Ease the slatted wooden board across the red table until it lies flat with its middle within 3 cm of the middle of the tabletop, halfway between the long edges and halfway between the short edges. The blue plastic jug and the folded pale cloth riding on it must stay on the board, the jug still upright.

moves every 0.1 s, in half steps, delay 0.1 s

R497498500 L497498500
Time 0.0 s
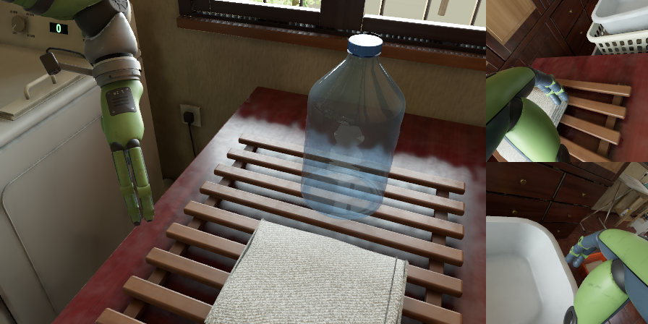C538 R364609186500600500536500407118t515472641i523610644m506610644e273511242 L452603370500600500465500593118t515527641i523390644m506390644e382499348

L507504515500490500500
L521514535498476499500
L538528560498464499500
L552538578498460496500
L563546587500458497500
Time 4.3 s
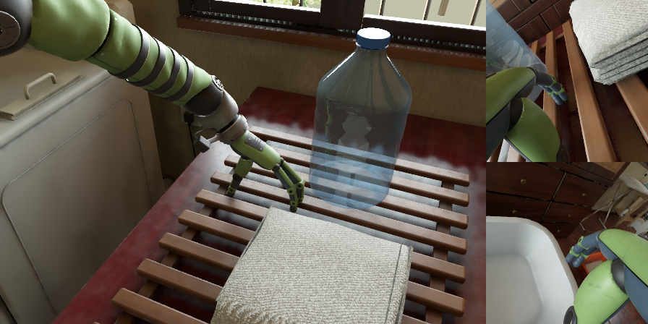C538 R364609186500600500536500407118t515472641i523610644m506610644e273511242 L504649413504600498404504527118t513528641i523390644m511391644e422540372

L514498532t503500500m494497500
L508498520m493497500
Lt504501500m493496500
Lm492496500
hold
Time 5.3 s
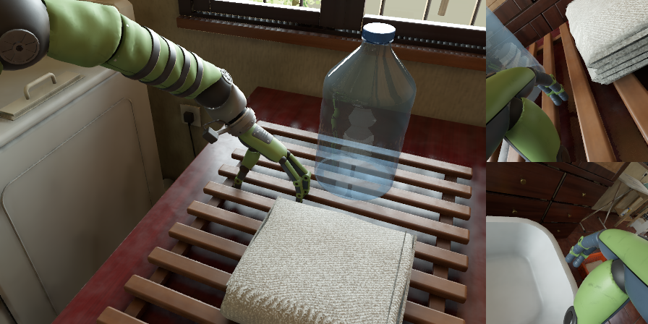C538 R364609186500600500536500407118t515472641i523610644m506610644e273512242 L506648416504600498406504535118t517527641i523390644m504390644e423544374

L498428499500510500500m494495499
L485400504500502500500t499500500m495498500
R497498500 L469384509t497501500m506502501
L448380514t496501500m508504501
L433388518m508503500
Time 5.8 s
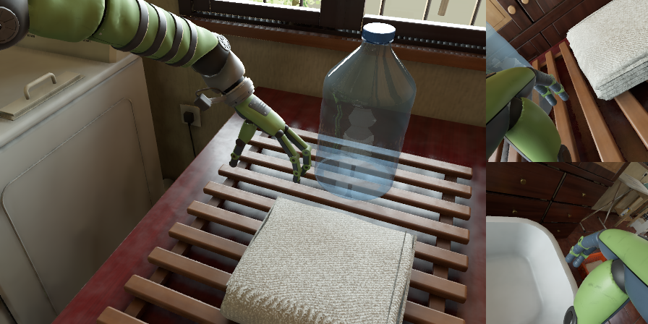C538 R364609186500600500535500407118t515472641i523610644m506610644e273511242 L502628417504600498408504540118t516528641i523390644m503388644e417533372

L431410517500500500500m503502500
L439436513
L460466508
hold
L494496501
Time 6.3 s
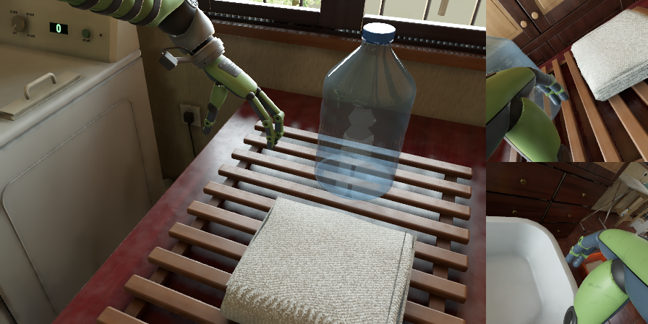C538 R364609186500600500535500407118t515472641i523610644m506610644e274511242 L491614420504600498408505540118t515528641i523390644m506390644e410523369

R497500500
hold
hold
hold
hold
hold
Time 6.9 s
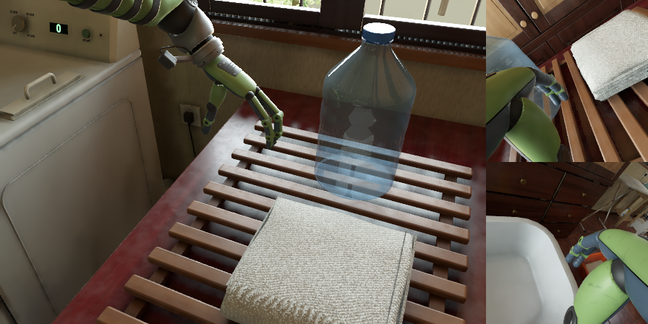C538 R364610186500600500536500407118t515472641i523610644m506610644e273511242 L491614420504600498408504540118t515528641i523390644m506390644e410523369

hold
hold
hold
hold
hold
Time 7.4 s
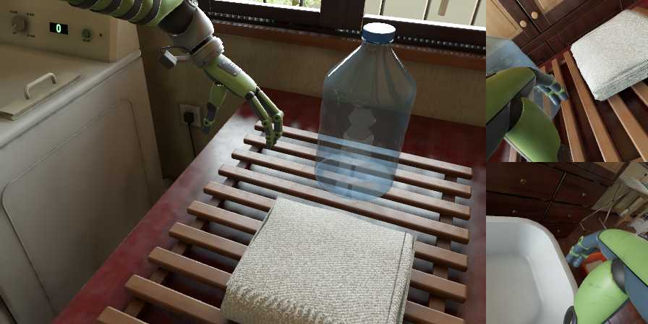C538 R364609186500600500536500407118t515472641i523610644m506610644e273511242 L491614420504600498408504540118t515528641i523390644m506390644e410523369

done
